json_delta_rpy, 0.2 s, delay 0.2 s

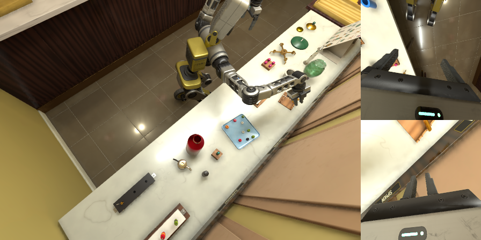R 424 -570 984, 38 -43 -81, 92 10 38, 23. L 278 27 1124, 0 0 -100, 0 100 0, 110. Base. Camera -474 -834 1905, 14 35 -92, 96 -29 4

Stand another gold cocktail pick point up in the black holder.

{"right": {"position": {"x": 29.5, "y": 19.2, "z": -32.6}, "rotation": {"roll": -1.4, "pitch": 2.7, "yaw": 7.8}}}
